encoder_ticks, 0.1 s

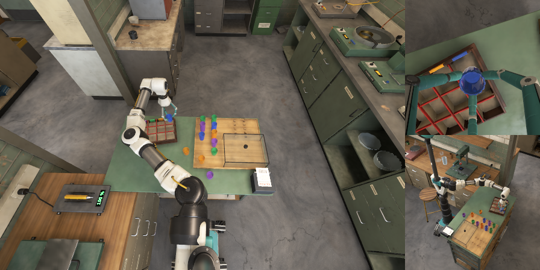R joints 81 36 86 59 -79 -94 133, 251 -811 109, -1 1 -100, -68 73 1, 38, tips 0 -25 199, 21 13 199, -23 13 199. Torso joints 438. Base. Head -88 58. Camera -17 -82 1050, 2 -52 -85, -100 -3 0
2973,2458,3024,2717,1149,975,3556,38,0,-25,199,21,13,199,-23,13,199,438,0,0,2048,1046,2708

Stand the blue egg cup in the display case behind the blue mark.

2965,2469,3031,2677,1160,991,3585,24,0,-9,195,1,-2,192,-2,2,192,438,0,0,2048,1047,2708
